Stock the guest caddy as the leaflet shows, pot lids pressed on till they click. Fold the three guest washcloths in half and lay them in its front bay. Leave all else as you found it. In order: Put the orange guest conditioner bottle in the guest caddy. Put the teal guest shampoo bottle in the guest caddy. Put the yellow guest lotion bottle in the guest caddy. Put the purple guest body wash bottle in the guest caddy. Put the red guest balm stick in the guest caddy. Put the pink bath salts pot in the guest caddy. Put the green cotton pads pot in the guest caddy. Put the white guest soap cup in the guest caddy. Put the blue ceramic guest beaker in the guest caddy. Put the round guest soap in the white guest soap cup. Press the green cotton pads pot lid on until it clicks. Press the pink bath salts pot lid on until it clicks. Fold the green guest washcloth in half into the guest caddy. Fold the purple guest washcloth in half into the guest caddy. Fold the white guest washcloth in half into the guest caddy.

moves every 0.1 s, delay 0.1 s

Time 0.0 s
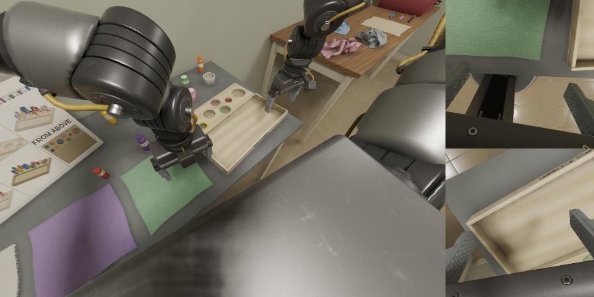C558 R556604363500600500413500450110e595494334 L477597295500600500587500550110e419511288 E470558

hold
E509499
E532495
E566489
E600483
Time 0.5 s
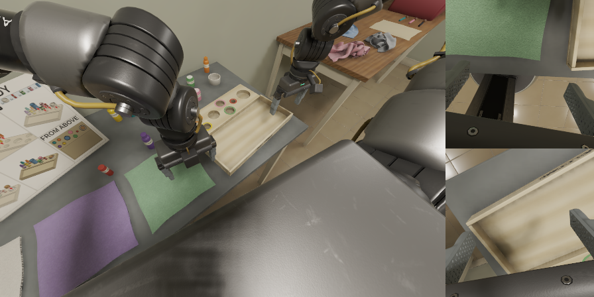C557 R569604356500600500409500460110e605494324 L484598297500600500591500541110e425511296 E476557

E626479
E639477
E638478
E622480
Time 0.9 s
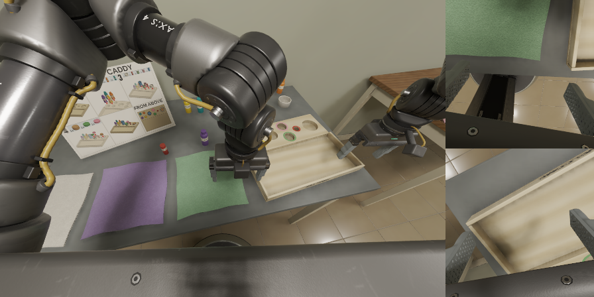C551 R623606302500600500401500513110e637496255 L520599295500600500599500487110e469513324 E507552

E592485
E555491
hold
hold
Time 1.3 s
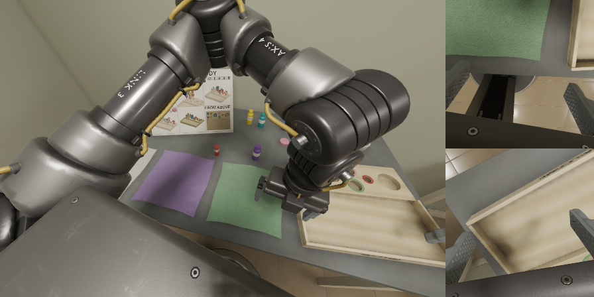C549 R639607259500600500410500543110e638497211 L539600285500600500590500457110e500514329 E525549

hold
hold
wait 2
L497499504501499500500
L493497510502498500500e490488501
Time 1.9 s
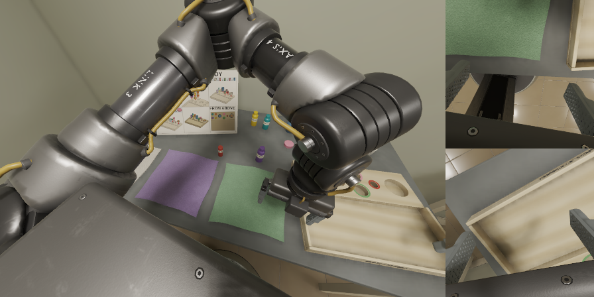C548 R639607258500600500410500544110e638497209 L539600285500600500590500457110e500514329 E526549

L487495517503496499500e482476499
L482492523504495499500e475469499
L477490530506493499500e472474503
L474489534507492499500e470482508
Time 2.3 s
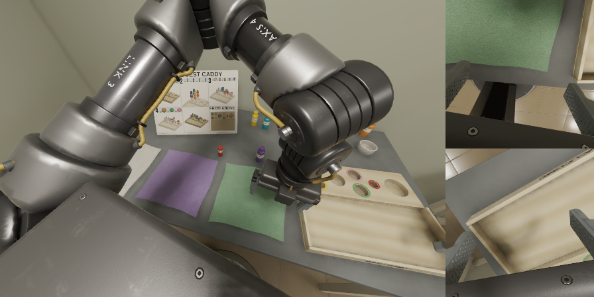C548 R639607258500600500410500544110e638497209 L534598292501600505592501462110e494506329 E526549

L473489536507492499500e469487510
L473489537507492499500e468488510
L473489537507492500500e467482503
L472488536507491500500e467478498
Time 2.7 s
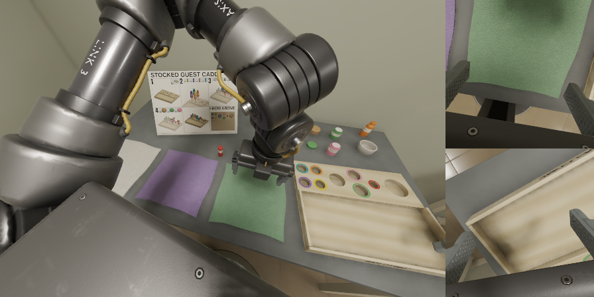C549 R639607258500600500410500544110e638497209 L521593309501599516597503474110e478498333 E526549

L473488536507491499500e467482499
L473488536507492499500
L473489537507492499500e468488499
L472488538508492500500e469484494
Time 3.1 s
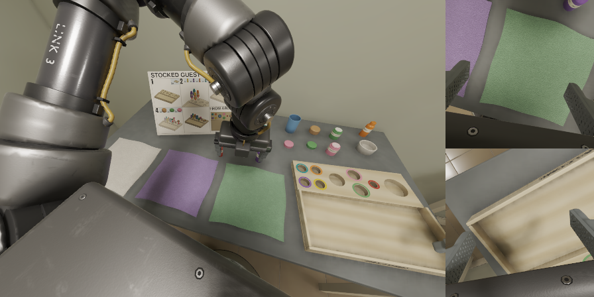C548 R639607258500600500410500544110e638497209 L510588324500597526599503487110e464491333 E526549

L472488537508491500500e470487495
L472488535508491499500e470492498
L472488536507492499500e471489494
L472488537507492499500e473489493
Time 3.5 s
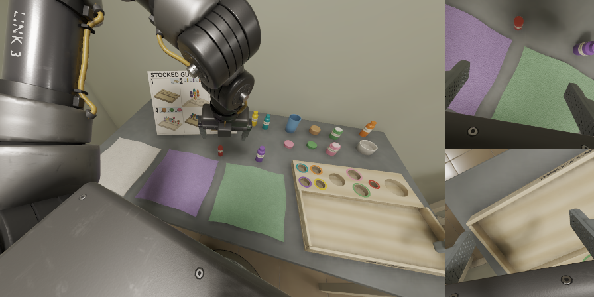C548 R639607258500600500410500544110e638497209 L499583339498593536600503499110e451487331 E526549

L472488537508492499500e473495496
L473488535508492499500e474501500
L476489531506492499500e477502501
L479490527505493500500
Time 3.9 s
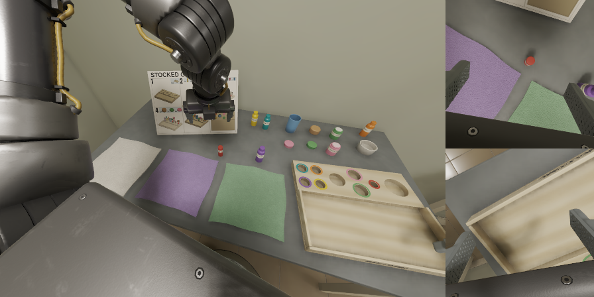C548 R639607258500600500410500544110e638497209 L488579354495590544599501511110e440486331 E526549

L485493520504495500500
L490495513504497500500
L495498507
hold
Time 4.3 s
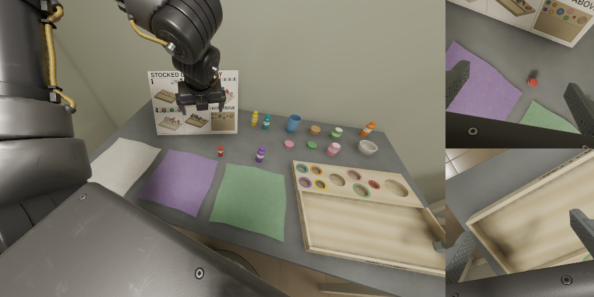C548 R639607258500600500410500544110e638497209 L483577360492587548599500516110e436487331 E526549

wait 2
E492500
E468500
E434500
E403500
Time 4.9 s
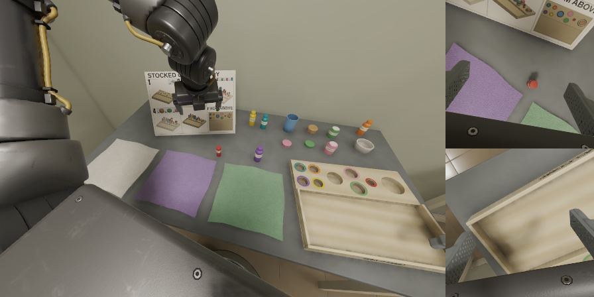C548 R638607263500600500409500541110e639497214 L479577359491587548598500519110e432487329 E524549

E386500
E389500
E412500
E446500
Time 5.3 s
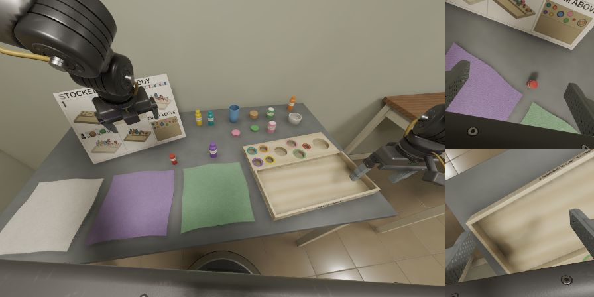C548 R608607323500600500400500494110e630497280 L422577335470587538578500562110e395487286 E496549

hold
hold
hold
hold
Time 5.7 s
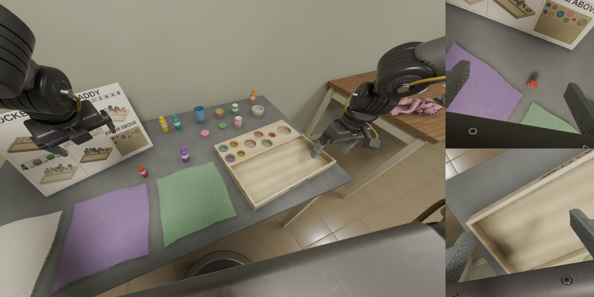C548 R594607336500600500402500481110e623497297 L408577323465587534569500572110e388487272 E489549

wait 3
R501499500
R502498501501500501500
R505497502
R508496503502499502500
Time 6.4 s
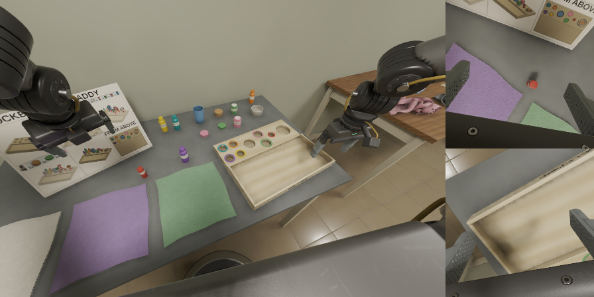C548 R595606337499600501402499481110e624497295 L408577323465587534569500572110e388487272 E489549

R510495504503499502500
R512495505504499503500
R514494506504499503500
R516493506505499504500
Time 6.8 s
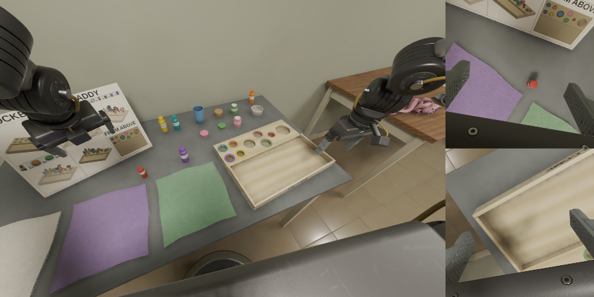C548 R600604339495600505402496479110e629499290 L408577323465587534569500572110e388487272 E489549

R517493506505498505500
R518495506506497505500
R519496506506497505500
R518497506507497506500
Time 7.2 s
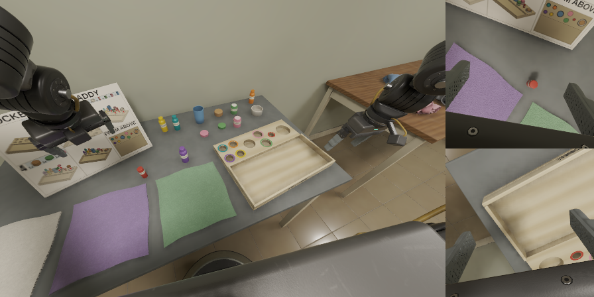C548 R608602341487598513404491475110e638504281 L408577323465587534569500572110e388487272 E489549

R517498507508495507500
R516501507508494507500e523528477
R514504507509493507500e523533479
R510506509509492508500e521536482
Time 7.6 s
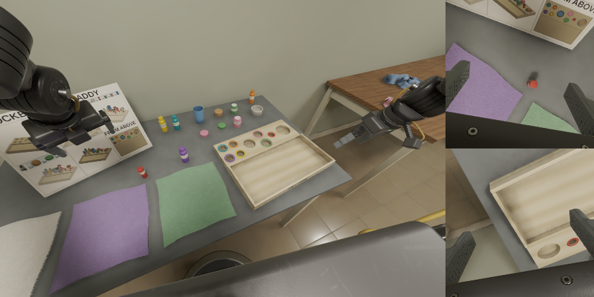C548 R614602344476594523407484466110e647514271 L408577323465587534569500572110e388487272 E489549

R507508511510491508500e518538486
R502511512510489508500e516541490
R496512514511488508500e514544494
R490512517512486508500e510545501
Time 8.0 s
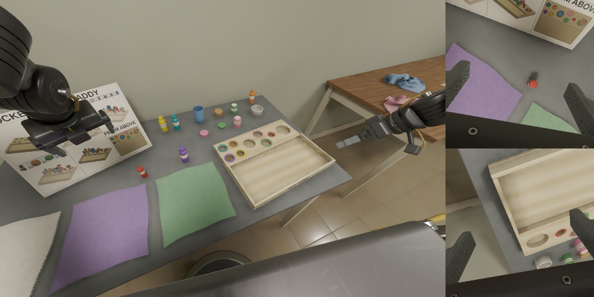C548 R615606349461586531416480449110e654531266 L408576323465587534569500572110e388487272 E489549

R484512521513485507500e507544506
R477512524514483507500e502544514
R471510526515482506500e499542520
R465506529516481505500e495540524
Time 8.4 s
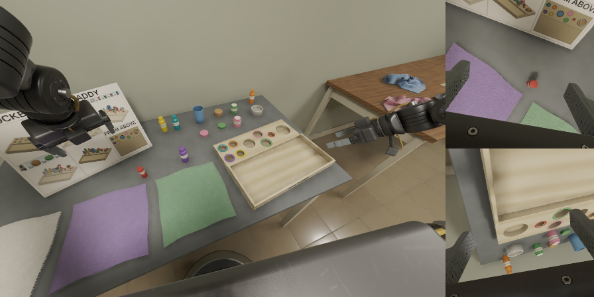C548 R608610357446576535430483430110e655545269 L408576323465587534569500572110e388487272 E489549

R460502531517480504500e491534530
R455498532518479503500e487527535
R450492533520478501500e483523538
R447489532520477500500e479516542
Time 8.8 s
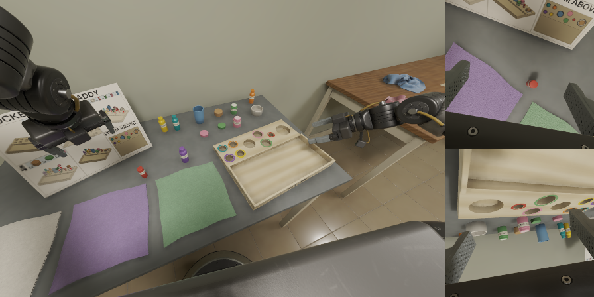C548 R589610372430563534459503409110e650562286 L408577323465587534569500572110e388487272 E489549

R443488528520475499500e475510545
R438488523519473497500e470503548
R434493513517471495500e466497549
R433499502515467493500e461489550
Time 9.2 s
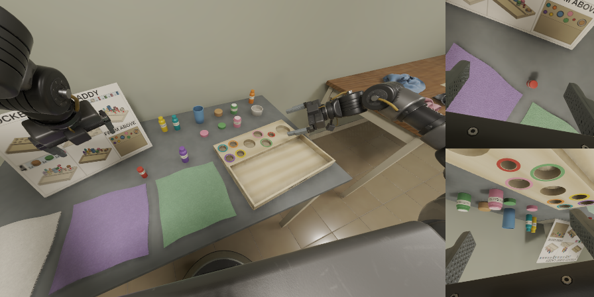C549 R564606381422558521496529404110e638564305 L408577323465587534569500572110e388487272 E489549

R436507490512465491500e458483548
R445513481509464489500e455477544
R458515476507466488500e457475538
R470513475505468488500e457471532
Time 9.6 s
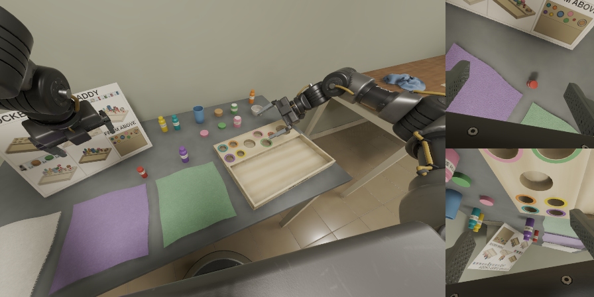C549 R541610375427568491546539420110e620555323 L408577323465587534569500572110e388487272 E489549

R480509476504469488500e457468528
R489505481504471487500e457465524
R497501486504475487500e459467518
R503496490504477488500e461465513
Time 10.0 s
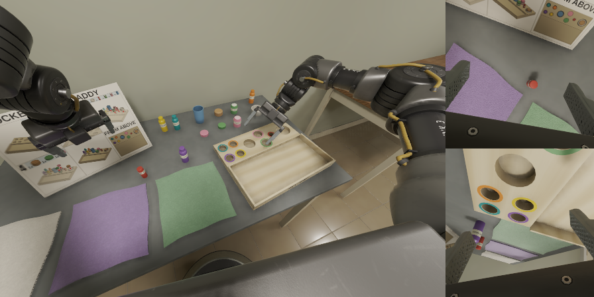C549 R535613367449580470580532449110e603542333 L408577323465587534569500572110e388487272 E489549

R508492493503479488500
R511488496503482488500
R512485499503485488500
R514483500503486489500e469468500
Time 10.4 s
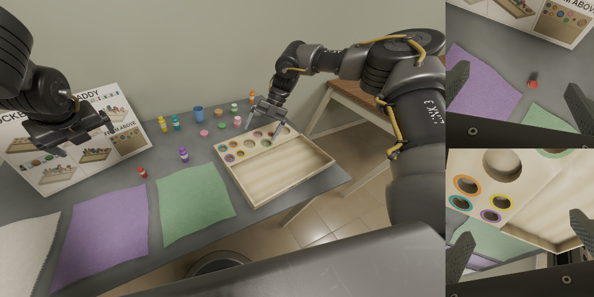C548 R539609365471588463594519473110e589529336 L408577323465587534569500572110e388487272 E489549

R514482502503488490500e470469498
R514481503503490491500
R512481503502492492500
R511482503502494493500
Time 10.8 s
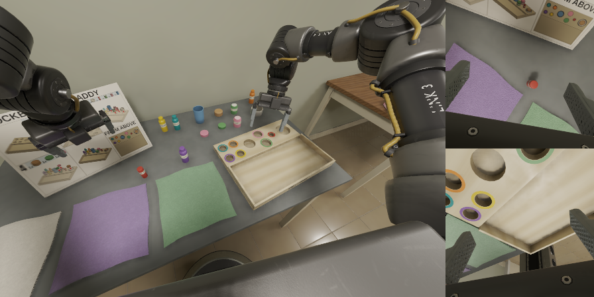C548 R545602366487592464599509487110e581520335 L408577323465587534569500572110e388487272 E489549

R509485503502495494500
R508487502502496495500
R506489501501497496500
R504493501
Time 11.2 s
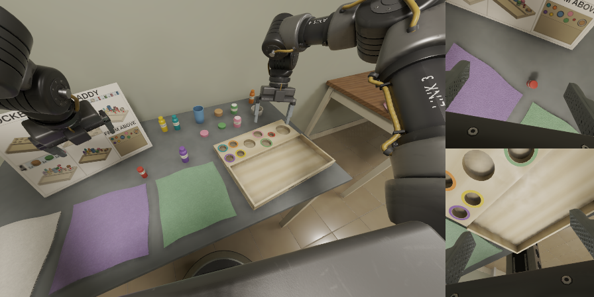C548 R548595367497594466600501494110e574513333 L408577323465587534569500572110e388487272 E489549

R501497501500499499500
R501499500
hold
hold
hold
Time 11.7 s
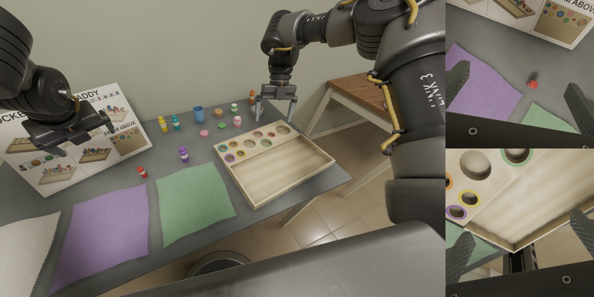C548 R549595367498594466600500495110e572512333 L408577323465587534569500572110e388487272 E489549

B502500503
B508500515
B518501532
R497501502 L498501501 B528501549
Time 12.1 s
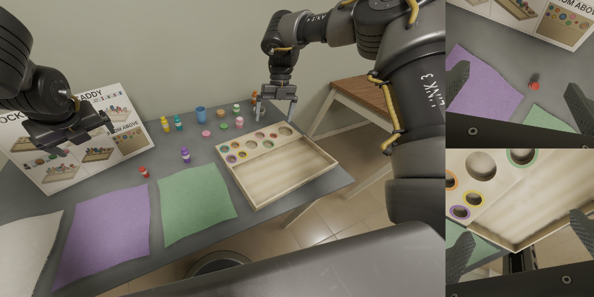C548 R549594368498594466600500495110e572512334 L408576324464587534569500572110e387487273 E489549

R495501503 L496502502 B534502559
R496501503 L496502502 B535502562
B532502557
B525501544
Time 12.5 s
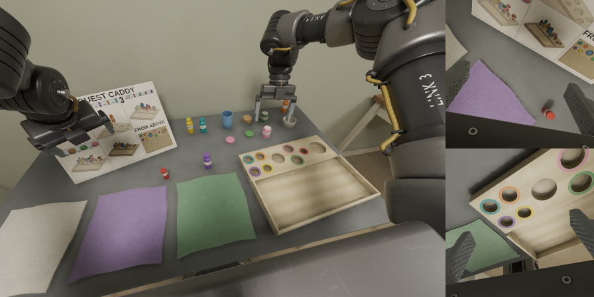C549 R549595367499594465600500495110e572512332 L408577323465588533569500572110e388487270 E489549

B516501529
R503499498 L503499498
R504499498 L504499499
R503499498
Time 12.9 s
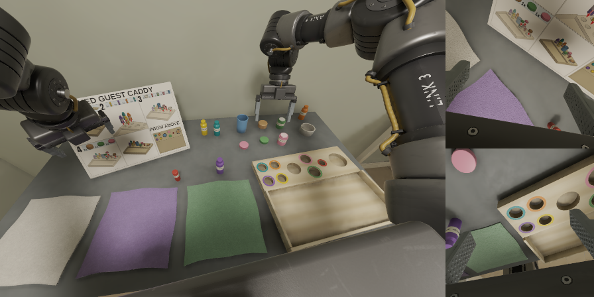C549 R549595367499594465600500495110e572512333 L408577323465587534569500572110e388487271 E489549

hold
hold
hold
hold
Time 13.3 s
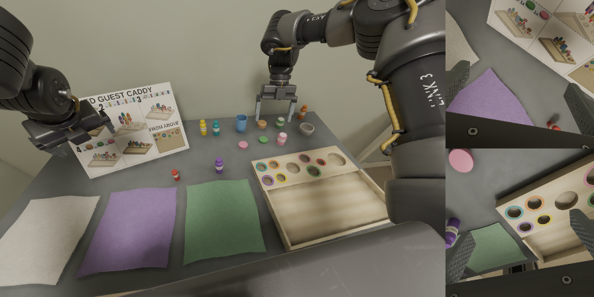C549 R549595367498594466600500495110e573512333 L408577323465587534569500572110e389487271 E489549

hold
hold
hold
R504501502502500500500
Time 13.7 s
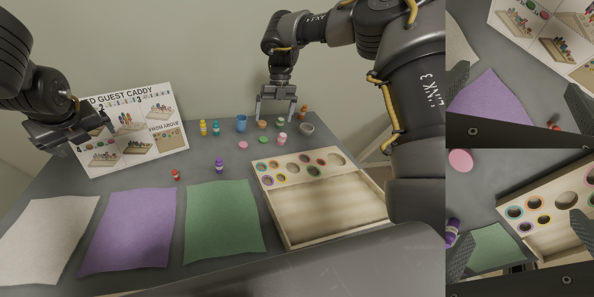C548 R549594367498594466600500495110e572512333 L408577323465587534569500572110e388487272 E489549

R509502505504500500500
R517503509506500500500
R523504512508500500500
R530505515511501499500
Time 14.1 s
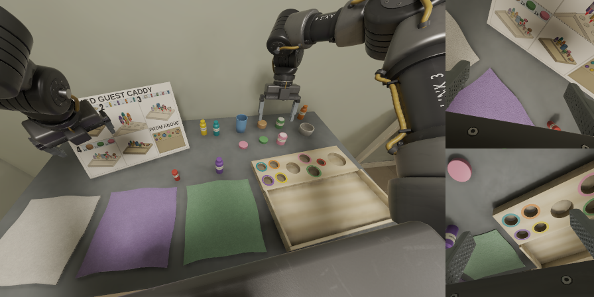C548 R555596371499596473600500495110e579512332 L408577323465587534569500572110e388487272 E489549

R534506518513501499500
R536506519514500499500
R537506519514500499500
R536506519514500499500e538507488
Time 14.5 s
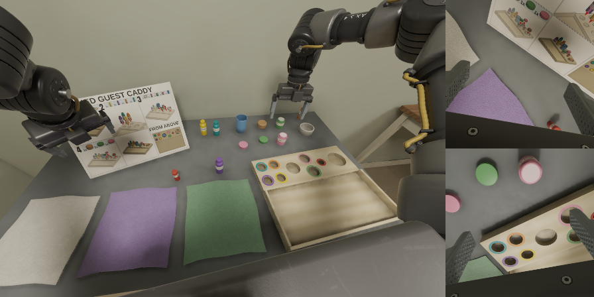C548 R567598377500599489600500495110e590512329 L408577323465587534569500572110e388487272 E489549

R535506518514501499500e537510489
R532505517513501499500e532510489
R527504514511500500500e527509490
R520503510508500500500e520509493
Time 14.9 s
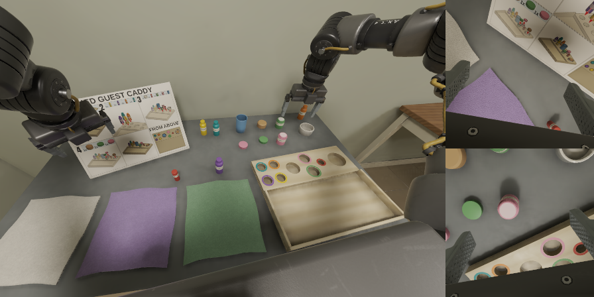C549 R582600385501600509600500494110e607516324 L408577323465587534569500572110e388487272 E489549

R513502507505500500500e514508496
R506501504e506506499
R502500501
hold
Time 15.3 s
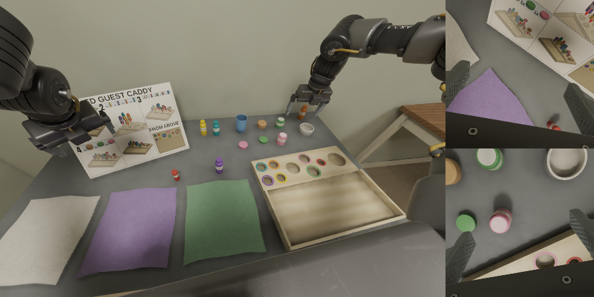C548 R586601387500599514600500494110e610518323 L408577323465587534569500572110e388487272 E489549

hold
hold
R503501504502501499500
R506503509504502499492
R510505515506503499500
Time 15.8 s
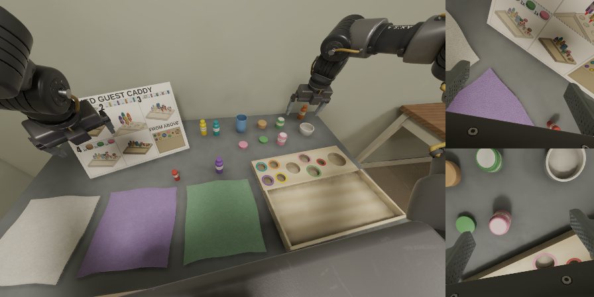C548 R587602389502599516600499493109e611519323 L408577323465587534569500572110e388487272 E489549

R513505520508503499486e508514501
R518507526511504498500e510518501
R521509530513505497492e510521501
R523509532514506497500e508518501
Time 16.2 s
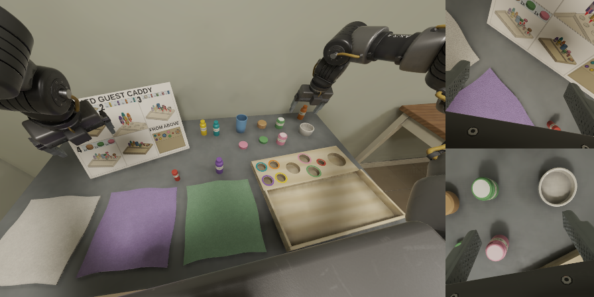C548 R594605399505595529599498487087e614526323 L408577323465587534569500572110e388487272 E489549

R522508532514506497493e507517501
R521507532514505497500e507519501
R522507533514505497492e506521501
R522508533514506498500
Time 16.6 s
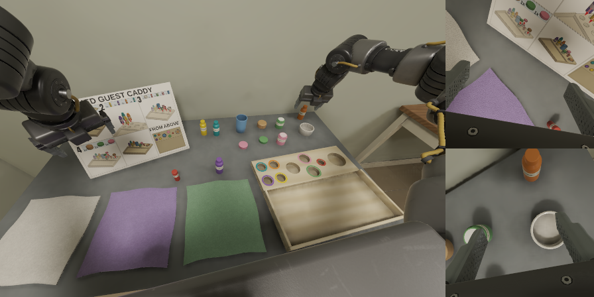C548 R603608412512588546598498479072e616533324 L408577323465587534569500572110e388487272 E489549

R522508532514506498494
R519506528513505498500
R516504523511504498500
R512503517508503498500
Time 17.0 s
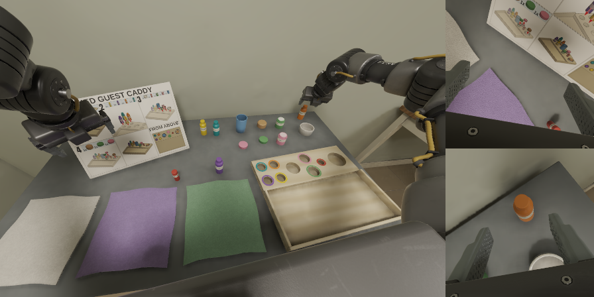C549 R611611423518579559596499471066e616539325 L408577323465587534569500572110e388487272 E489549

R508502511506502498500
R504501506
R501500502502500500497
hold
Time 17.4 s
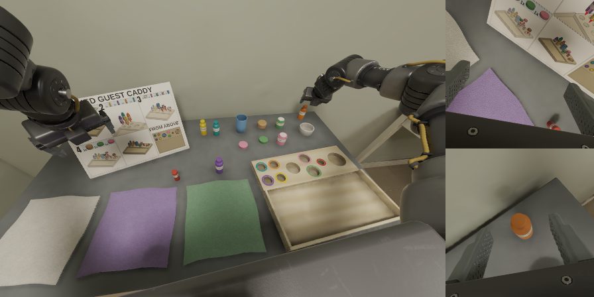C549 R614611427521575563595499469066e616541326 L408577323465587534569500572110e388487272 E489549

hold
hold
hold
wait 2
R500504501499500500500
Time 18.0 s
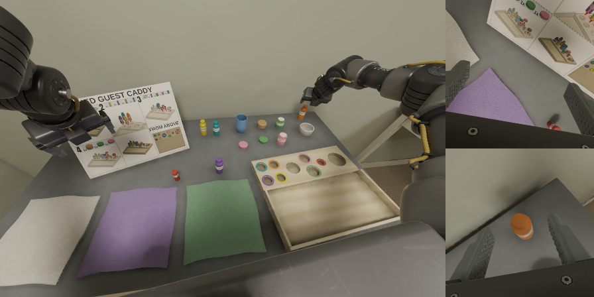C548 R614611426520575563595500469063e616541326 L408577323465587534569500572110e388487272 E489549

R501509504498500501496
R501515506496500501500
R501520509495500501490
R502526511494500502500
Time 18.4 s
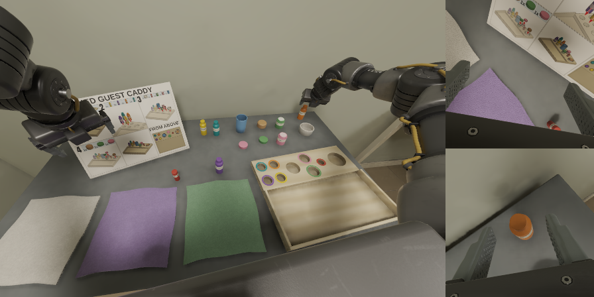C548 R614617429519578559595499469053e611545329 L408577323465587534569500572110e388487272 E489549

R503530512493500502497
R503528511494500502500
R502524509495500502500
R502518507496500501500
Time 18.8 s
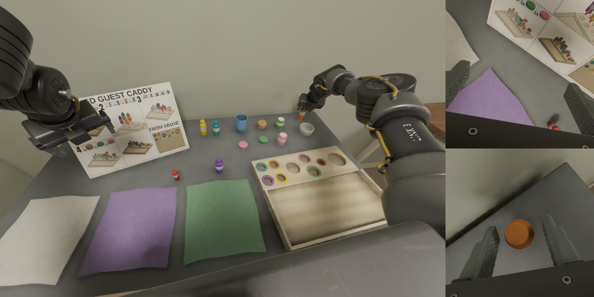C549 R615629433516584552595500470050e596555337 L408577323465587534569500572110e388487272 E489549

R501511505
R500504503499500500500
R501500501500500500497
hold
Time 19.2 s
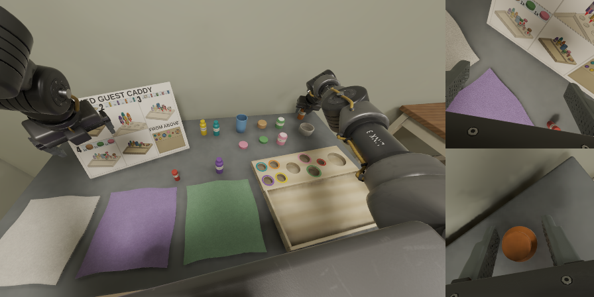C549 R615632435516585550595500470048e586563339 L408577323465587534569500572110e388487272 E489549

hold
hold
hold
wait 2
R500500500500500500493
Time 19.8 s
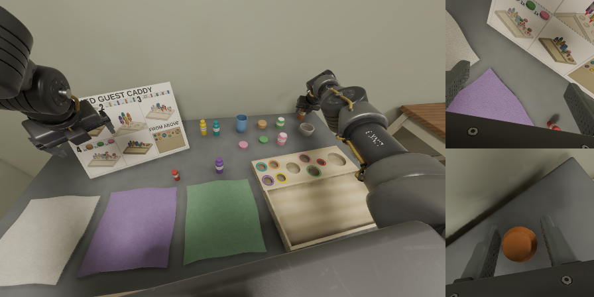C548 R616632435516585550595500470047e586563339 L408577323465587534569500572110e388487272 E489549

hold
hold
R500500500500500500493
hold
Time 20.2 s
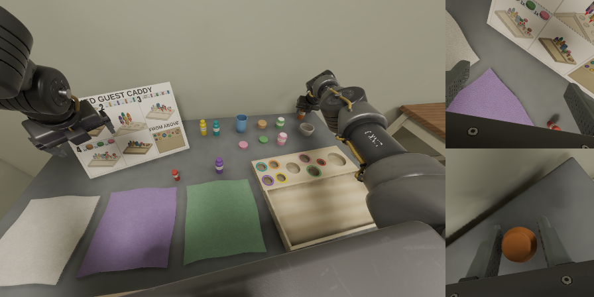C548 R616632435516585550595500470033e586563339 L408577323465587534569500572110e388487272 E489549

R500500499500500500493
hold
hold
R500499500
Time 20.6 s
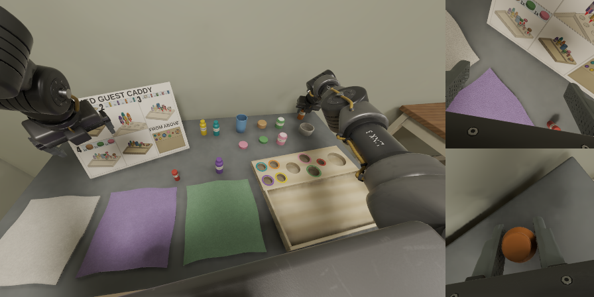C548 R615632435516585550595500470031e586563339 L408577323465587534569500572110e388487272 E489549

R500499500500500500493
hold
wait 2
R500494499
R500488498e508488499
